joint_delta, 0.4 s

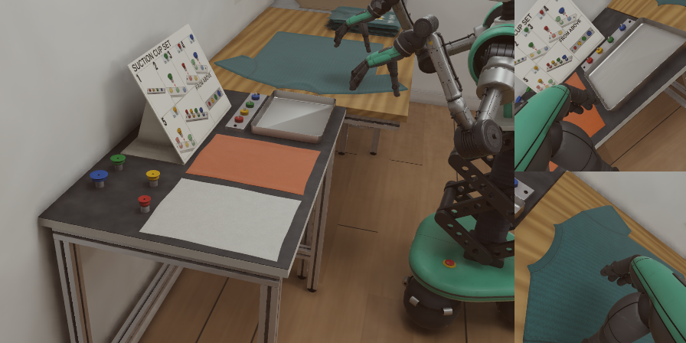R joints 69 -5 -32 96 6 -114 34, 581 4 157, 0 0 -100, 100 0 0, 96, tips 15 -12 123, 21 106 124, 4 106 125, -13 107 122, -28 104 102. L joints 11 57 53 124 73 -110 6, 383 456 194, 0 0 -100, -100 0 0, 96, tips 15 12 123, 21 -106 124, 4 -106 125, -13 -107 122, -28 -104 102. Torso joints 152. Base. Camera 77 1961 772, 34 -80 -50, -91 -42 4

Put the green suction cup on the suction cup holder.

R501499499500499499500500 L500498501500500499499500 B503601532
